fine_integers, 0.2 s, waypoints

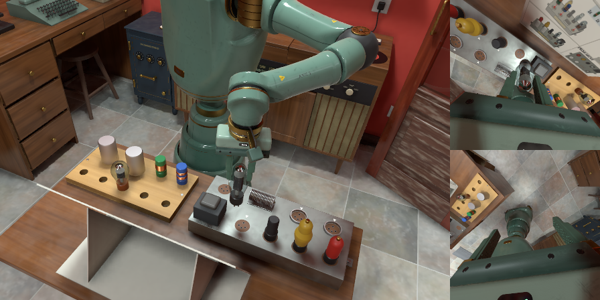R 397 -185 465, 0 0 -100, 0 -100 0, 110. L 346 523 204, 0 0 -100, 73 -68 0, 34. Base. Camera 761 914 768, -51 -55 -66, -76 65 6
39693,-18491,46455,-31414,-7,17,11000,34572,52265,20431,-28832,-12475,-51,3428,0,0,0

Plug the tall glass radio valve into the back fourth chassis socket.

39741,-18504,46433,-31419,-7,15,11000,33773,53963,17385,-28332,-13451,-157,2693,1,-1,0
